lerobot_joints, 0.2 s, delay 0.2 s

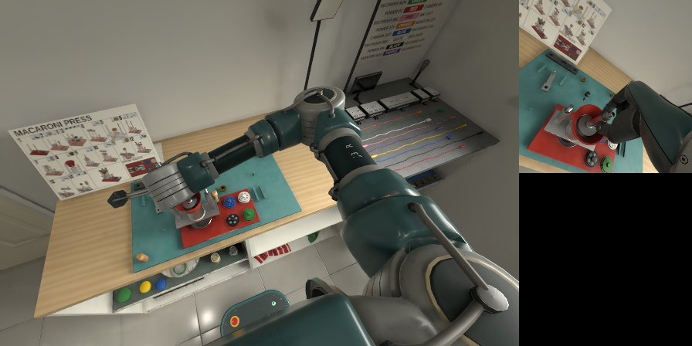R joints 79 19 -99 116 38 -91 103, 463 73 252, 1 2 -100, 100 -4 1, 2, tips 15 35 124, 16 58 126, 7 45 63, -10 43 56, -22 42 51. Torso joints 852. Base. Camera 121 -28 762, 53 -20 -83, -36 -93 0
{"j1.pos": 78.9, "j2.pos": 18.9, "j3.pos": -98.8, "j4.pos": 116.1, "j5.pos": 37.7, "j6.pos": -90.8, "j7.pos": 103.4, "grip.pos": 2, "thumb_x.pos": 15.2, "thumb_y.pos": 34.9, "thumb_z.pos": 124.2, "index_x.pos": 15.7, "index_y.pos": 58.1, "index_z.pos": 125.6, "middle_x.pos": 6.6, "middle_y.pos": 44.9, "middle_z.pos": 62.7, "ring_x.pos": -10.1, "ring_y.pos": 43.0, "ring_z.pos": 55.7, "little_x.pos": -22.1, "little_y.pos": 42.1, "little_z.pos": 50.5, "t1.pos": 852.3, "forward.pos": 0.0, "left.pos": 0.0, "turn_left.pos": 0.0}

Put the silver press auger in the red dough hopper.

{"j1.pos": 78.0, "j2.pos": 19.0, "j3.pos": -99.6, "j4.pos": 115.7, "j5.pos": 36.5, "j6.pos": -90.2, "j7.pos": 103.6, "grip.pos": 0, "thumb_x.pos": 17.0, "thumb_y.pos": 49.0, "thumb_z.pos": 119.3, "index_x.pos": 18.1, "index_y.pos": 43.9, "index_z.pos": 120.5, "middle_x.pos": 6.6, "middle_y.pos": 44.9, "middle_z.pos": 62.6, "ring_x.pos": -10.2, "ring_y.pos": 43.2, "ring_z.pos": 55.6, "little_x.pos": -21.5, "little_y.pos": 41.7, "little_z.pos": 50.9, "t1.pos": 852.3, "forward.pos": 0.0, "left.pos": 0.0, "turn_left.pos": 0.0}
